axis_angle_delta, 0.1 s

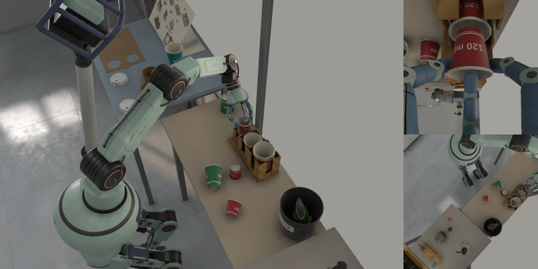R 522 225 132, 20 -63 -75, 94 -11 33, 34, tips 0 -36 146, 28 17 147, 5 -3 135. Base. Camera 249 -868 1437, 5 63 -77, 99 -15 -6

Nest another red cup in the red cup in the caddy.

position: 0.0 0.0 -2.0; rotation: 0.93 -0.21 0.29 0.2; gripper: 1.9; thumb: 0.0 0.4 -0.1; index: -0.4 -0.5 -0.2; middle: 0.0 0.1 0.0
